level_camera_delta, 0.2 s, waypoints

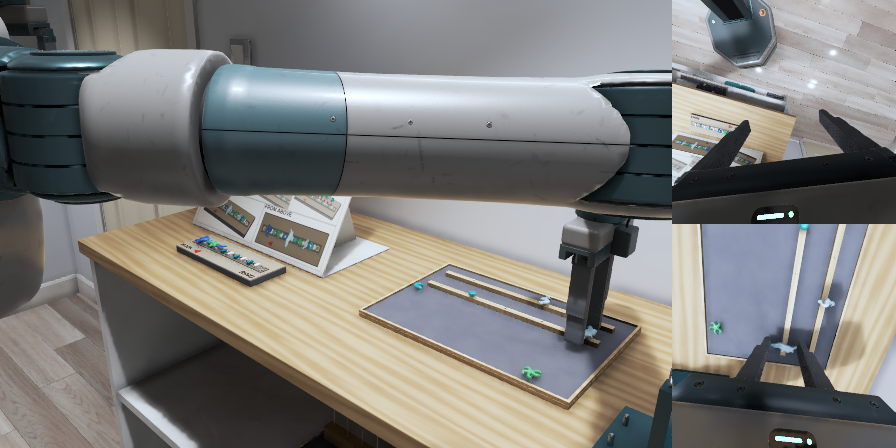R 345 424 729, 0 100 0, 70 0 72, 50. L -555 153 1053, 0 100 0, -94 0 34, 128. Base. Camera 456, 0 34 94, 100 1 0

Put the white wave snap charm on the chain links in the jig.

R498484500500500500490 L500500500500500500500 B500500500
